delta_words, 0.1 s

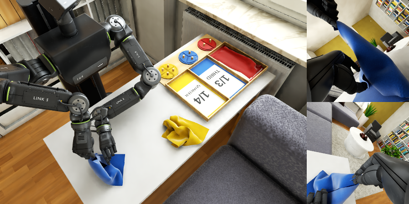R -253 739 302, 1 100 -9, 6 -9 -99, 0, tips 8 38 105, 15 42 105, 5 38 53, -9 36 47, -18 35 42. L -230 885 335, 21 72 -66, -21 70 69, 17, tips 12 -19 105, 13 -60 105, 5 -36 63, -8 -33 55, -18 -33 50. Base. Camera 926, -4 81 58, 100 5 0

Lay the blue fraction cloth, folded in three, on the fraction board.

R right 0 tipaway 0t507520493i504480491m500500500r500500500l500500500 L left 3 down 2 near 10 tipaway 0 close 1t500500500i500500500m500500500r500500500l500500500 B500500500
